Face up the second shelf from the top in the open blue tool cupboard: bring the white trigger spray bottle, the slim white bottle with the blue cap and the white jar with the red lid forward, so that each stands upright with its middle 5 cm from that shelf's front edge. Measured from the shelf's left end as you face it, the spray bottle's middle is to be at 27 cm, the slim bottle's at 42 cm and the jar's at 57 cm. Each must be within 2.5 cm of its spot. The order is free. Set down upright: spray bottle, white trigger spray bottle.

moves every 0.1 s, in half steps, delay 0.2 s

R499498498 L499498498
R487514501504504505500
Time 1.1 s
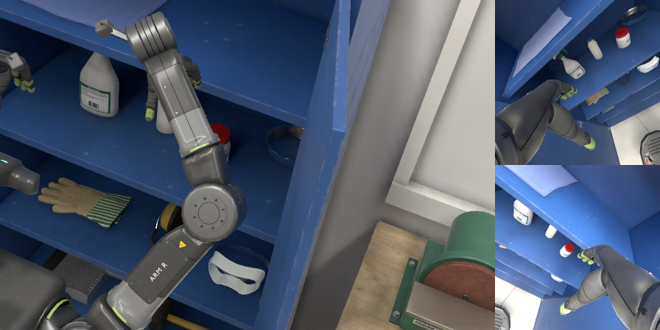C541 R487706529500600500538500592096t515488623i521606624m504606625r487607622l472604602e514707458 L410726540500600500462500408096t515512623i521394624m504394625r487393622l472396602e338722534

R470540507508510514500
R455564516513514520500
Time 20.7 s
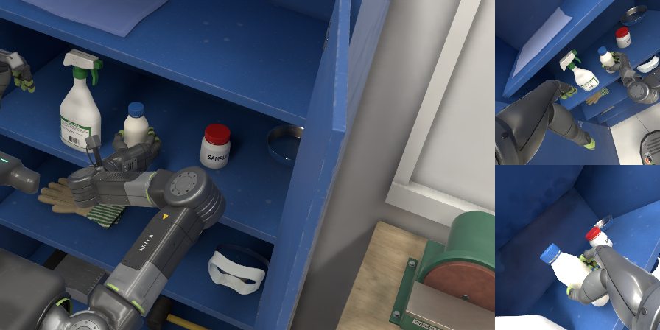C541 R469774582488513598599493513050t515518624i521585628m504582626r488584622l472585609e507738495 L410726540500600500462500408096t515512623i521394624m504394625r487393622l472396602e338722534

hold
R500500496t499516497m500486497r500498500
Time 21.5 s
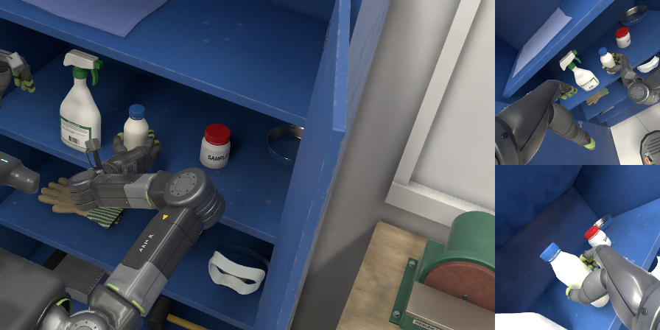C541 R469775582488513598599493513055t515516624i521587628m504585626r488585622l472587609e507739495 L410726540500600500462500408096t515512623i521394624m504394625r487393622l472396602e338722534

R511496460498502501500t500482500i500511498m500513499r500511500l501507498
R521496444496504502500t500478500i500512497m500515499r500514500l500510496
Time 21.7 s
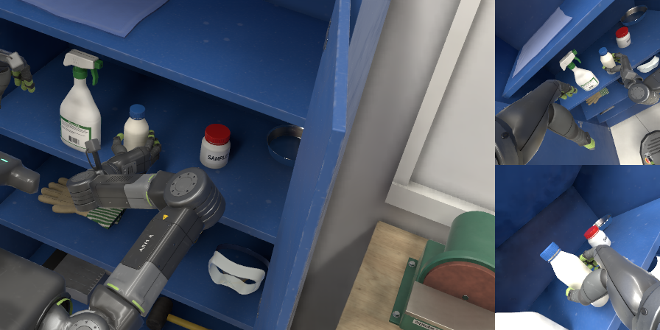C541 R469775580488513598599493513060t515514624i521590628m504587626r488588622l472589609e508738495 L410726540500600500462500408096t515512623i521394624m504394625r487393622l472396602e338722534

R532498435495506502500t500480499i500510498m500514499l499511495
R546500442495506502500i500507498r500508500l499509496
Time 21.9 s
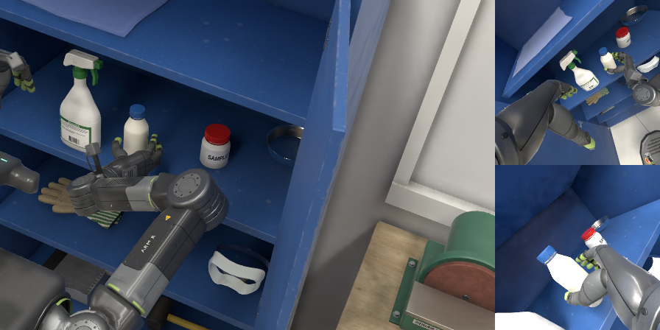C541 R472775573490515598599494512089t515496625i521600626m504600626r488600622l473597606e510737492 L410726540500600500462500408096t515512623i521394624m504394625r487393622l472396602e338722534

R557500457495508502500r500505500e539486460
R573502476492510501500
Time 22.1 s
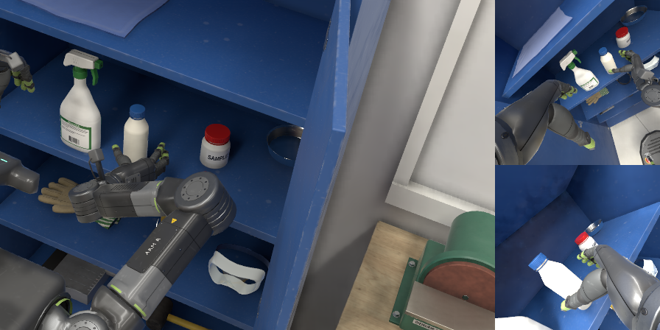C541 R475775569491516598599494510096t515490624i521604625m504605625r488603622l472602604e515736489 L410726540500600500462500408096t515512623i521394624m504394625r487393622l472396602e338722534

R583502494490510502500
R588502511491510504500
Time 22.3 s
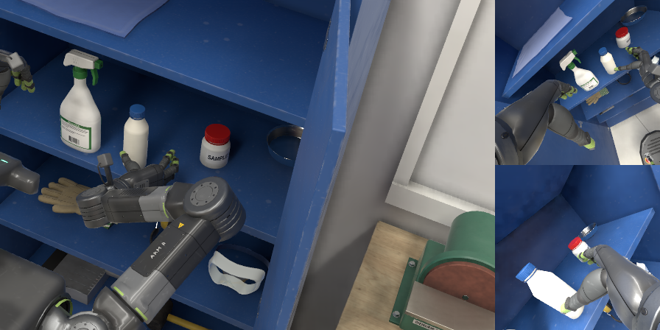C541 R485775566495520598600495506096t515489623i521603625m504606625r488606622l472603603e519735484 L410726540500600500462500408096t515512623i521394624m504394625r487393622l472396602e338722534

R588500524493510503500
R574500528495510502500
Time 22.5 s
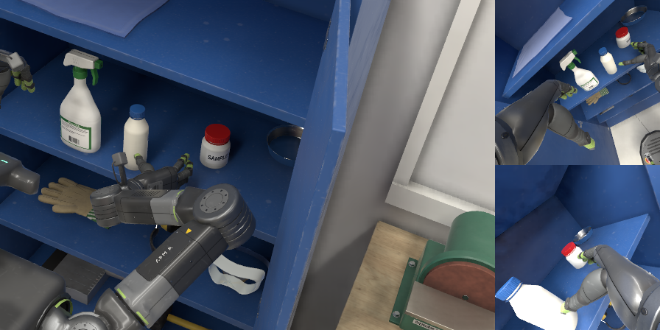C541 R495776568498523597600497502096t514489623i521603625m504606625r488606622l472603603e524735480 L410726540500600500462500408096t515512623i521394624m504394625r487393622l472396602e338722534

R556500527496508502500
R530500517
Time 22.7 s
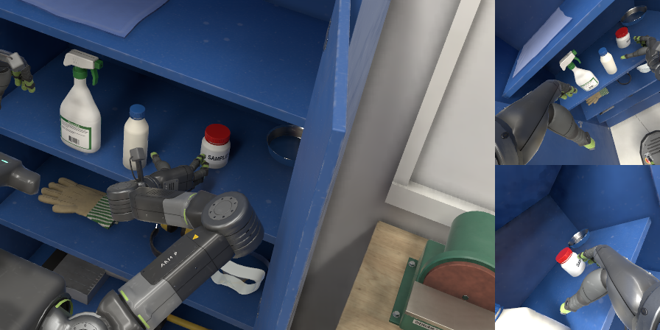C541 R502776571501525597600498499096t515489623i521603625m504606625r488606622l472603603e526736477 L410726540500600500462500408096t515512623i521394624m504394625r487393622l472396602e338722534

hold
hold
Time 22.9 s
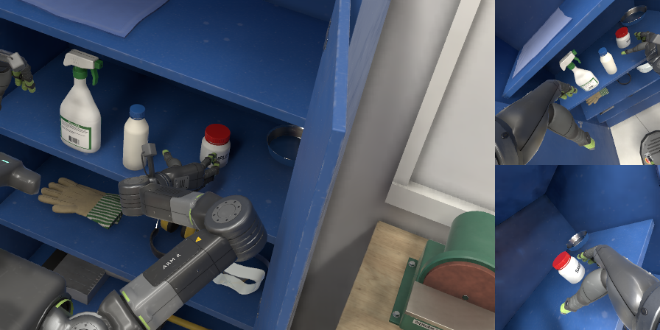C541 R505776573502525597600498498096t515489623i521603625m504606625r488606622l472603603e527737477 L410726540500600500462500408096t515512623i521394624m504394625r487393622l472396602e338722534

hold
hold
hold
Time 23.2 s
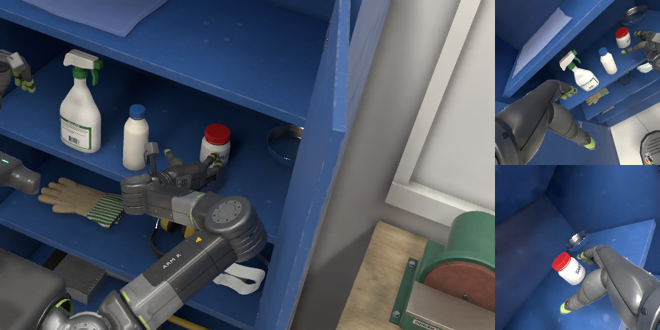C541 R505776573502525597600498498096t515489623i521603625m504606625r488606622l472603603e527737477 L410726540500600500462500408096t515512623i521394624m504394625r487393622l472396602e338722534

hold
hold
R499498498
hold
R499498498
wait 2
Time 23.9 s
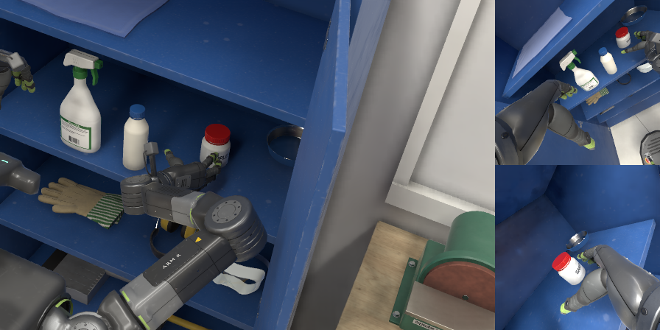C541 R504776573502525597600498498096t515489623i521603625m504606625r488606622l472603603e527737477 L410726540500600500462500408096t515512623i521394624m504394625r487393622l472396602e338722534

R519500518496502502500
R540502539494506501500e493502510
R551508554494508501500e488506518
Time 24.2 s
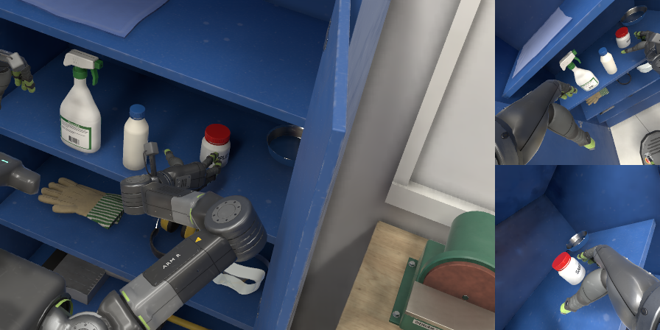C541 R506777574503526597600498497096t514489623i521603625m504606625r488606622l472603603e527737477 L410726540500600500462500408096t515512623i521394624m504394625r487393622l472396602e338722534

R547510556495508502500
R537512553495508502500
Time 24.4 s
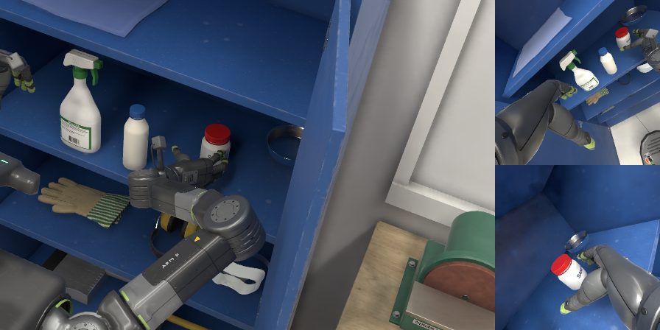C541 R513778582506529596600499494096t514489623i521603625m504606625r488606622l472603603e526738479 L410726540500600500462500408096t515512623i521394624m504394625r487393622l472396602e338722534

R527512549495506502500
R515510539496506502500
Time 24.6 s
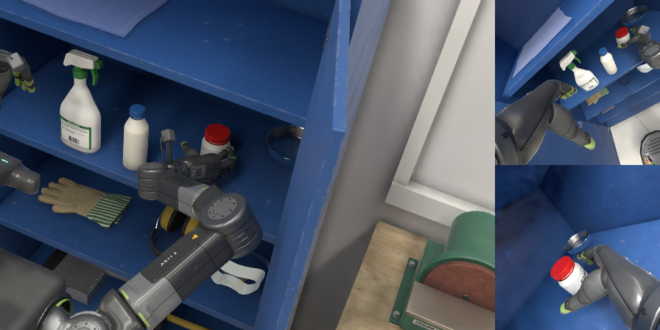C541 R516779586508530595600499492096t515489623i521603625m504606625r488606622l472603603e524740482 L410726540500600500462500408096t515512623i521394624m504394625r487393622l472396602e338722534

R509506529498504501500
R502502514
